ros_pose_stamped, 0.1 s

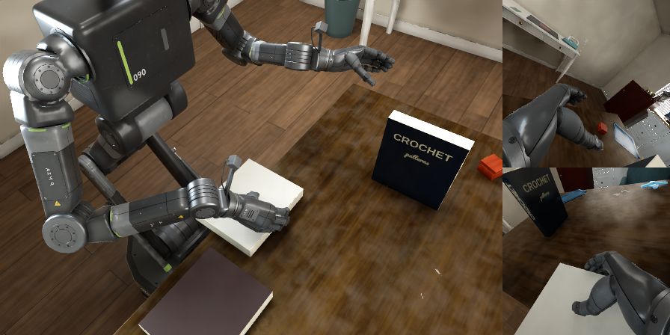R 396 21 50, -19 69 -70, 98 11 -17, 73, tips 15 3 124, 21 91 125, 4 91 125, -12 91 121, -28 92 108. L 461 432 241, 97 0 -24, 0 -100 0, 91, tips 15 7 125, 21 -100 126, 4 -100 126, -13 -100 121, -28 -100 105. Camera 758 -452 887, -43 49 -76, 79 62 -5
right_pose: {position: {x: 0.3958, y: 0.0212, z: 0.0499}, orientation: {x: -0.639, y: -0.663, z: -0.198, w: 0.336}}
right_gripper: {position: 0.0730}
right_thumb: {thumb_x: 0.0147, thumb_y: 0.0029, thumb_z: 0.1240}
right_index: {index_x: 0.0210, index_y: 0.0907, index_z: 0.1254}
right_middle: {middle_x: 0.0039, middle_y: 0.0912, middle_z: 0.1254}
right_ring: {ring_x: -0.0125, ring_y: 0.0913, ring_z: 0.1215}
right_little: {little_x: -0.0277, little_y: 0.0923, little_z: 0.1077}
left_pose: {position: {x: 0.4614, y: 0.4319, z: 0.2413}, orientation: {x: 0.788, y: 0.001, z: 0.615, w: 0.000}}
left_gripper: {position: 0.0914}
left_thumb: {thumb_x: 0.0151, thumb_y: 0.0067, thumb_z: 0.1245}
left_index: {index_x: 0.0210, index_y: -0.0996, index_z: 0.1256}
left_middle: {middle_x: 0.0039, middle_y: -0.0999, middle_z: 0.1257}
left_ring: {ring_x: -0.0128, ring_y: -0.1003, ring_z: 0.1211}
left_little: {little_x: -0.0278, little_y: -0.1003, little_z: 0.1045}

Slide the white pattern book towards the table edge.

right_pose: {position: {x: 0.3949, y: 0.0210, z: 0.0563}, orientation: {x: -0.639, y: -0.666, z: -0.203, w: 0.328}}
right_gripper: {position: 0.0706}
right_thumb: {thumb_x: 0.0147, thumb_y: 0.0053, thumb_z: 0.1240}
right_index: {index_x: 0.0210, index_y: 0.0882, index_z: 0.1254}
right_middle: {middle_x: 0.0039, middle_y: 0.0885, middle_z: 0.1253}
right_ring: {ring_x: -0.0125, ring_y: 0.0903, ring_z: 0.1216}
right_little: {little_x: -0.0277, little_y: 0.0904, little_z: 0.1082}
left_pose: {position: {x: 0.4612, y: 0.4318, z: 0.2414}, orientation: {x: 0.789, y: 0.001, z: 0.615, w: 0.000}}
left_thumb: {thumb_x: 0.0152, thumb_y: 0.0066, thumb_z: 0.1246}
left_middle: {middle_x: 0.0038, middle_y: -0.0997, middle_z: 0.1257}
left_little: {little_x: -0.0278, little_y: -0.1004, little_z: 0.1047}
